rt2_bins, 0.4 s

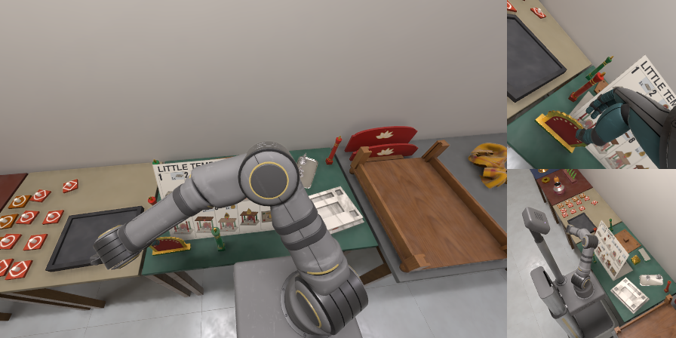R 268 400 139, -4 0 -100, 100 4 -4, 31, tips 13 18 105, 18 61 105, 3 61 105. Base. Camera 15 151 717, 62 -7 -78, -12 -99 0

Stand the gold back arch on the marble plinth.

0 127 127 114 128 128 128 195 128 134 128 128 124 128 128 123 128 128 128 128
